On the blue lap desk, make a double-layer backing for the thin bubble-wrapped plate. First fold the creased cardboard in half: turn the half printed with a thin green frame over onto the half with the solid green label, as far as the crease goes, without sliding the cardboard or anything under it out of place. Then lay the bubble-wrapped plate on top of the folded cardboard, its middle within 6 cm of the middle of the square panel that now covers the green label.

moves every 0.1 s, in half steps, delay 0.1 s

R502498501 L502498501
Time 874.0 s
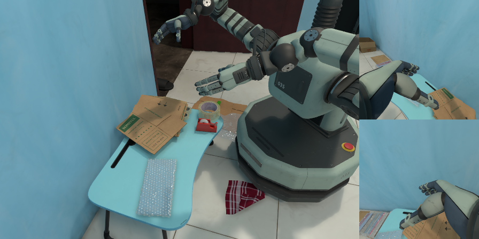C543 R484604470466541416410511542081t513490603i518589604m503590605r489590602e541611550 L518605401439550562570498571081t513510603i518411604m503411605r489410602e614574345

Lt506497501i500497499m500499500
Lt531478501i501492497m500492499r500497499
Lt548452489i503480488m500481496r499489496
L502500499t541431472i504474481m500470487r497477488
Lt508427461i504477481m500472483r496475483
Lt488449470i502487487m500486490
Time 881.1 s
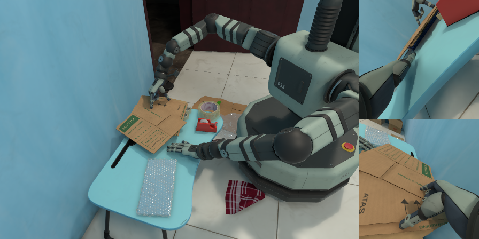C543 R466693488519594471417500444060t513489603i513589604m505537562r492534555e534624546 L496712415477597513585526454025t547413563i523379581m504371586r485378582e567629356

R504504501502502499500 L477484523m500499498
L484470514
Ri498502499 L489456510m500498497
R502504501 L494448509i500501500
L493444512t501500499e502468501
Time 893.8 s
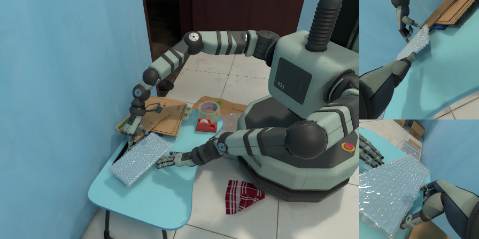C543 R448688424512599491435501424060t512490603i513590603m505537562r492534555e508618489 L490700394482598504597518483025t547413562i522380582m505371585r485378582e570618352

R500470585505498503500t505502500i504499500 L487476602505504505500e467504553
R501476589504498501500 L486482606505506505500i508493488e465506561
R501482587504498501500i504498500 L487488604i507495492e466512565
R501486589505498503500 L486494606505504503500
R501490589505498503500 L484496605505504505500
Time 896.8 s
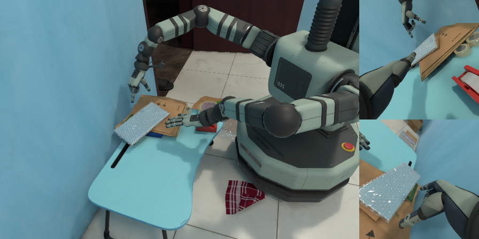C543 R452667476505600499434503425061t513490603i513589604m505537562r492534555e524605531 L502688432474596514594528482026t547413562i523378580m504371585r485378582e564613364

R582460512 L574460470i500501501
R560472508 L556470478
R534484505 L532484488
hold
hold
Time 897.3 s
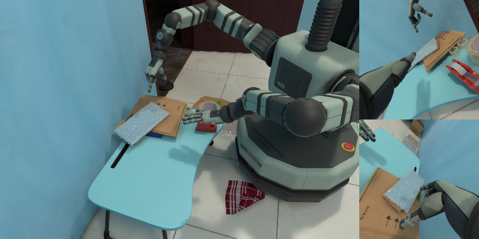C543 R468660478505600499434503425061t513490603i513589604m505537562r492534555e531606540 L517679427474596514594528482025t547413562i522379581m504371585r485378582e570606358

hold
hold
hold
hold
hold
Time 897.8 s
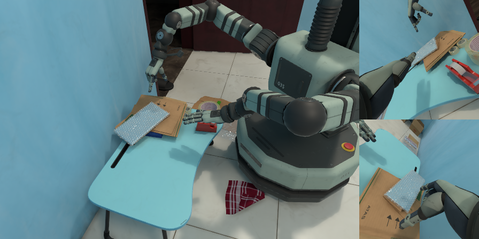C543 R468660478506600499434503425061t513490603i513589604m505537562r492534555e531606540 L516680427475596514594528482025t547413562i522379581m504371585r485378582e570606358

hold
hold
hold
hold
hold
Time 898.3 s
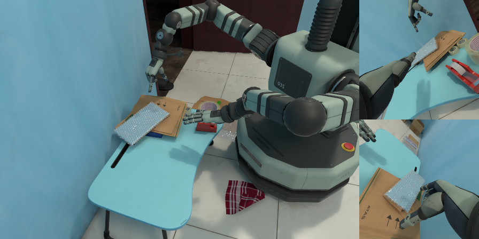C543 R468660478506600499434503425061t513490603i513589604m505537562r492534555e531606540 L516680427475596514594528482025t547413562i522379581m504371585r485378582e569606358

done
